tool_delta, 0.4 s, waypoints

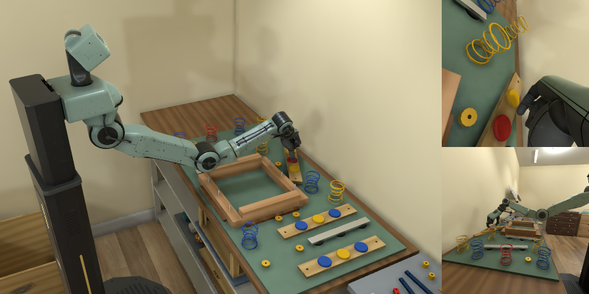R 320 1046 1630, 36 93 -8, 12 3 99, 38, tips 20 17 139, 20 95 140, 8 53 90, -13 49 79. Camera 1112, 0 52 85, 100 1 0

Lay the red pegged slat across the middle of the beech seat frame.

R504507518497500492501t500501499i500499499m500500500r500500500
